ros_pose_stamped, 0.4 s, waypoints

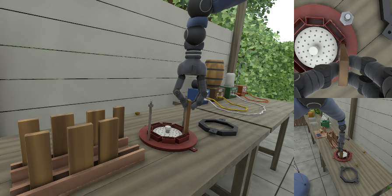R 415 -684 156, -3 -1 -100, -98 -20 3, 7, tips 0 -15 176, 15 14 178, -15 14 178. Base. Camera 409 -43 297, 27 -94 -20, -96 -29 6
pose: {position: {x: 0.4153, y: -0.6840, z: 0.1560}, orientation: {x: 0.775, y: -0.631, z: -0.006, w: 0.013}}
gripper: {position: 0.0069}
thumb: {thumb_x: 0.0000, thumb_y: -0.0151, thumb_z: 0.1756}
index: {index_x: 0.0152, index_y: 0.0144, index_z: 0.1777}
middle: {middle_x: -0.0152, middle_y: 0.0142, middle_z: 0.1778}
base: {forward: 0.0000, left: 0.0000, turn_left: 0.000}

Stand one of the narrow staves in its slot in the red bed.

pose: {position: {x: 0.4161, y: -0.6842, z: 0.1458}, orientation: {x: 0.775, y: -0.632, z: -0.006, w: 0.013}}
gripper: {position: 0.0000}
thumb: {thumb_x: 0.0000, thumb_y: 0.0117, thumb_z: 0.1612}
index: {index_x: 0.0152, index_y: -0.0062, index_z: 0.1680}
middle: {middle_x: -0.0152, middle_y: -0.0064, middle_z: 0.1680}
base: {forward: -0.0001, left: -0.0001, turn_left: -0.001}
